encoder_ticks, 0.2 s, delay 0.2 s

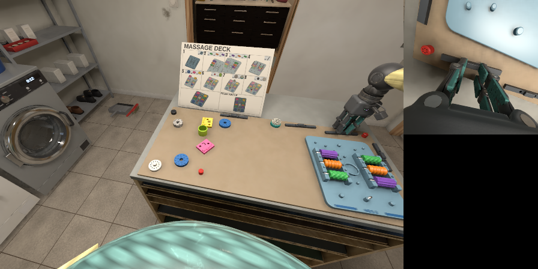R joints 123 45 44 90 -66 -70 16, 814 -367 38, 0 0 -100, -26 97 0, 27. Torso joints 530. Camera 126 26 538, 65 23 -73, 34 -94 0
3445,2565,2544,3076,1293,1257,2234,27,530

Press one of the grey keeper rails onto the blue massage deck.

3490,2574,2547,3102,1306,1225,2218,18,529
